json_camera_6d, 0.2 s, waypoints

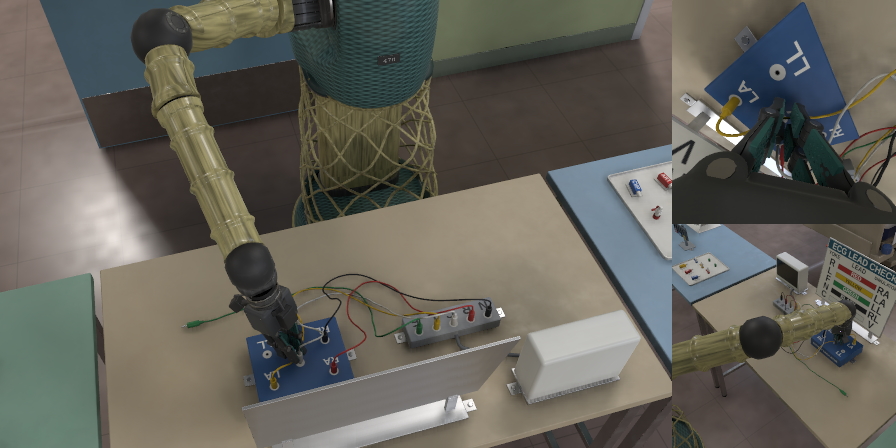R -90 245 1353, 27 74 61, 57 -63 52, 11. Camera 1275, -3 -64 -77
{"arm": {"position": [-0.090, 0.245, 1.353], "rotation": [-0.775, -0.215, 0.595, 0.574, -0.634, 0.519], "gripper": 0.011}}

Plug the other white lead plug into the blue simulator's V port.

{"arm": {"position": [-0.090, 0.250, 1.360], "rotation": [-0.774, -0.215, 0.595, 0.574, -0.634, 0.518], "gripper": 0.000}}
